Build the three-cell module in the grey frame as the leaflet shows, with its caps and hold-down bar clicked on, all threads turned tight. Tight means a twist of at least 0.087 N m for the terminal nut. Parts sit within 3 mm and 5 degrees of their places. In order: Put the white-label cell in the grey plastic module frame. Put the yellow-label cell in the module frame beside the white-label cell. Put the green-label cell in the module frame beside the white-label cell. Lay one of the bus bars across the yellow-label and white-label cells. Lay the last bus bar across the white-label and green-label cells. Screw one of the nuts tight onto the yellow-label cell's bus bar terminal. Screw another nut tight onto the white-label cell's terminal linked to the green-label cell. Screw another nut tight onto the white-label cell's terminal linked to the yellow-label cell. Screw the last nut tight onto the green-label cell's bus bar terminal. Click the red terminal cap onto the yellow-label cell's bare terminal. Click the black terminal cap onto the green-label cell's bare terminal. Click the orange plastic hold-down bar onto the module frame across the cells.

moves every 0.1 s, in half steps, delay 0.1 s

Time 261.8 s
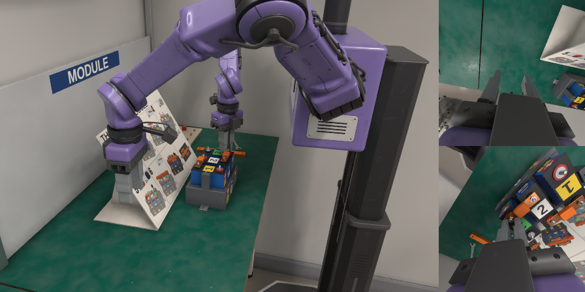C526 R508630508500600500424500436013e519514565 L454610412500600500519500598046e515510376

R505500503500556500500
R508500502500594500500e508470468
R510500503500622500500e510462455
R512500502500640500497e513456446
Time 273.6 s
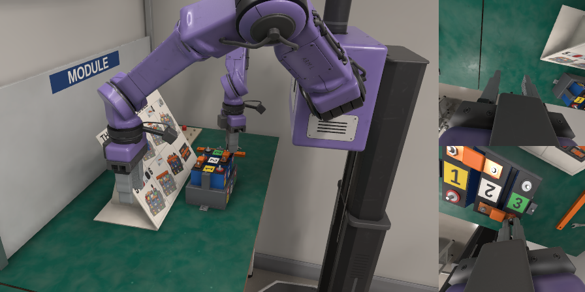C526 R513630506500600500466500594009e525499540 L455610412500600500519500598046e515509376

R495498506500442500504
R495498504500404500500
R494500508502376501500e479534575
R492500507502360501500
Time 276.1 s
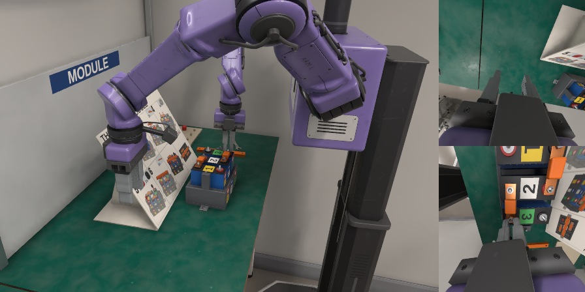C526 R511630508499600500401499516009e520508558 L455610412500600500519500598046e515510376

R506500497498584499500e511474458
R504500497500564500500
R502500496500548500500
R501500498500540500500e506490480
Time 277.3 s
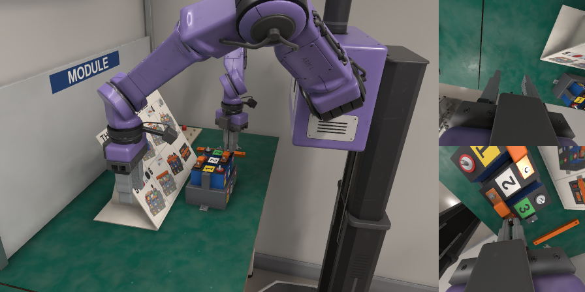C526 R512630508500600500422500563019e522503550 L455610412500600500519500598046e515509376

R499478502
R493462517500506500500
R485452537500516500500
R466458573500530500500
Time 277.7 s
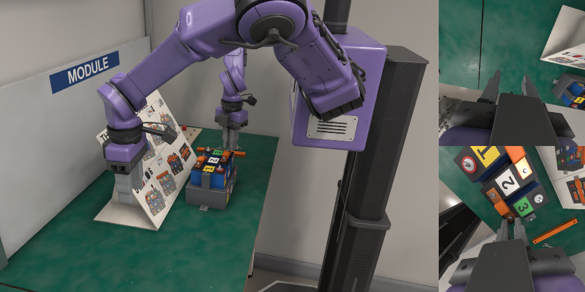C526 R512627508500600500422500563014e524502552 L454610412500600500519500598046e515509376

R453472607500544500500e549492589
R440492631500554500500e543506590
R436508645500560500500e536516587
R433522650500564500500e527524577
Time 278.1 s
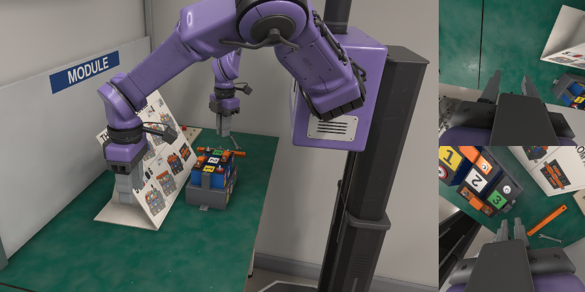C526 R505622522500600500437500578014e532500566 L455610412500600500519500598046e515509376

R432528652502564501500e518530568
R434534653502564501500e511536560
R434536653502564501500e506542553
R434540653502564501500e501548550
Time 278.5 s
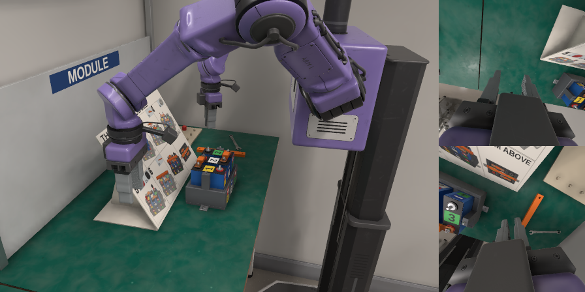C526 R494625546500600499468501595014e535505579 L454610412500600500519500598046e515509376

R432542652502562501500e495554545
R432544652502562501500e489560542
R432544652502562501500e485566537
R432546652502562501500e481572533
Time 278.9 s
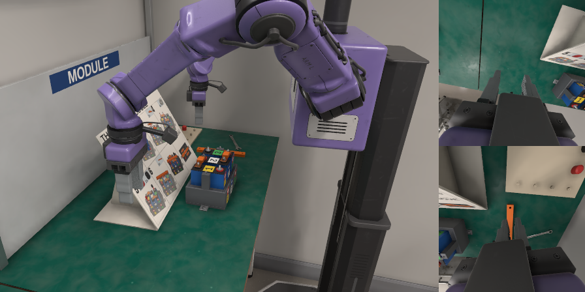C526 R483632570500600499502501600014e535513587 L454610412500600500519500598046e515509376

R433548650502562501500e474580527
R435548646502560501500
R438546641502558501500
R445542622502552501500
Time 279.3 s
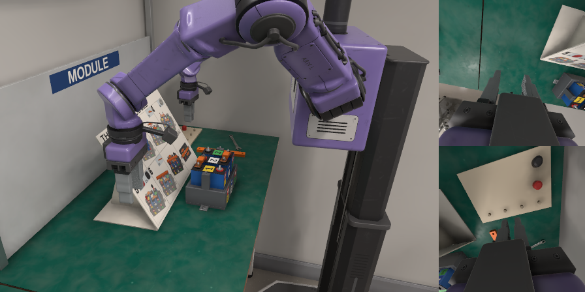C526 R472639594500600500536500593014e532526592 L454610412500600500519500598046e515509376

R453536602502542501500
R465526572501532503500
R475516548501520503500
R486508527501512503500
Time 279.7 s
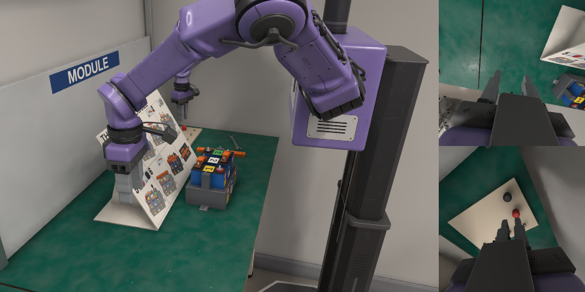C526 R464646612501600500558500581014e527538592 L454610412500600500519500598046e515509376

hold
hold
R497500501
hold
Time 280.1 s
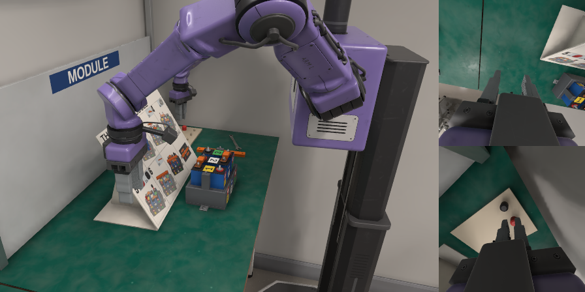C526 R463647615499600500563501578014e526541592 L454610412500600500519500598046e515509376

hold
R504504497501500498522
R510510494
R519522490
R524534485
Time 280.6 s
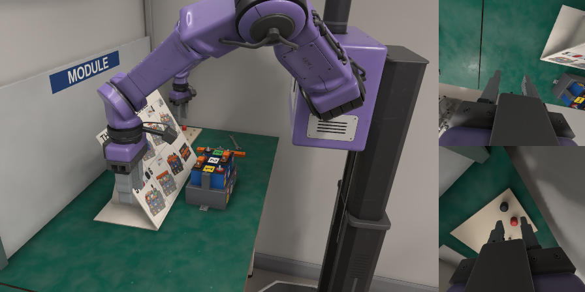C526 R463647615500600500563500578036e526541592 L454610412500600500519500598046e515509376

R520542488
R513546493
R506540497
R501530498
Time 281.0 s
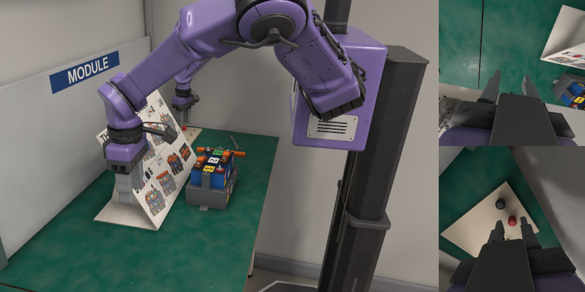C526 R466653613500600500563500578036e526543592 L455610412500600500519500598046e515509376

R500518500
hold
hold
hold
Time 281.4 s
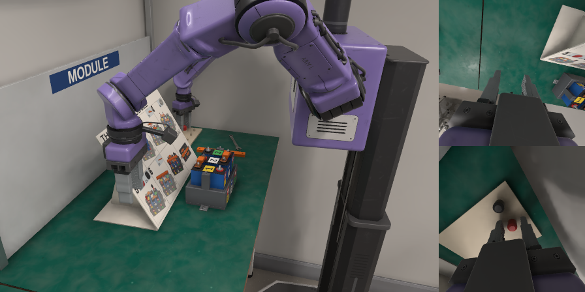C526 R466657613500600500563500578036e525546591 L454610412500600500519500598046e515509376

R500500500500502500464
hold
hold
hold
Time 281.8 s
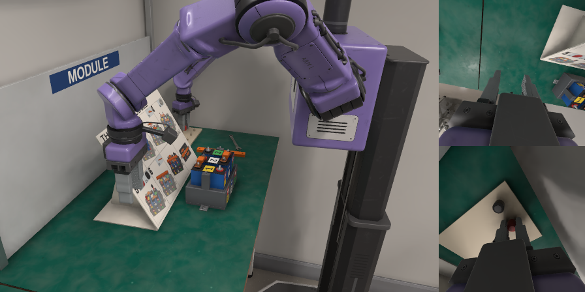C526 R466657613500600500563500577018e525546591 L454610412500600500519500598046e515509376

Re505500503
Re512506511
Re521514520
Re525516522
R500498500e527522526
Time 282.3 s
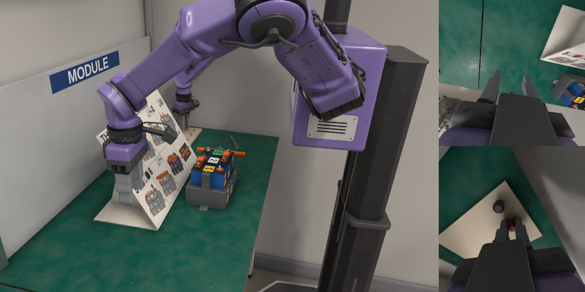C526 R466657613500600500563500577017e526547593 L454610412500600500519500598046e515509376

R501492498
R501484494
R505474478
R512466456
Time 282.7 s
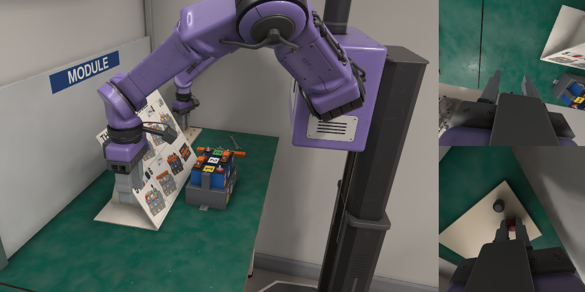C526 R466656612500600500563500577017e530549596 L454610412500600500519500598046e515510376

R521460425
R528454399e514428498
R534450375e512420490
R538446362e507418481
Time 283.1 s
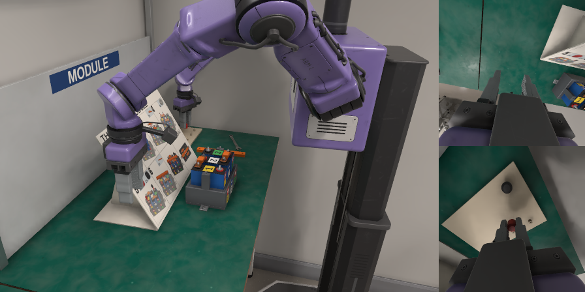C526 R469651603500600501563500577017e532540596 L454610412500600500519500598046e515510376

R541446352e500418470
R542448350e494422461
R543450349e486424450
R543452349e481428441
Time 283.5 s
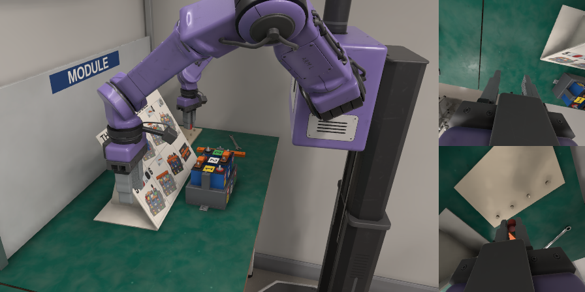C526 R475642580500600501563500577017e532527592 L454610412500600500519500598046e515509376

R544452347e479432433
R544454347e478436425
R543454344e477442418
R542458346e477446414
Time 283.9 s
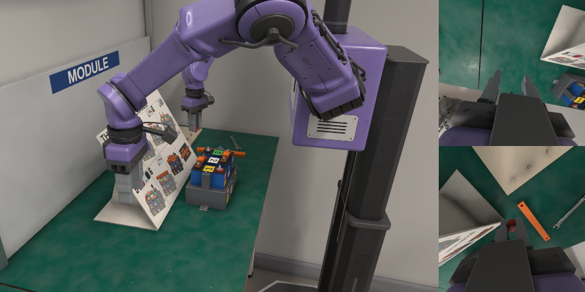C526 R482634556500600501563500577017e529515582 L454610412500600500519500598046e515509376

R543460344e478452407
R543462344e480458404
R543464344e482462400
R544466342e486470398
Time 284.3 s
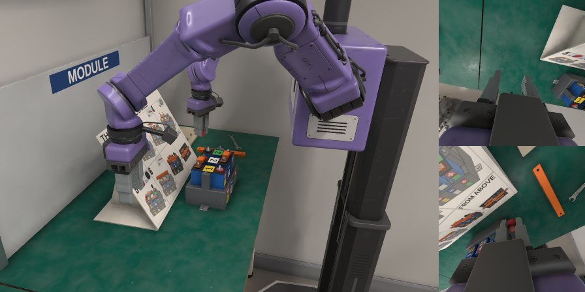C526 R488627531500600501563499577017e526506567 L454610412500600500519500598046e515509376

R544470342e487476396
R544474342e489484395
R543482344e490492393
R540490350e491502396
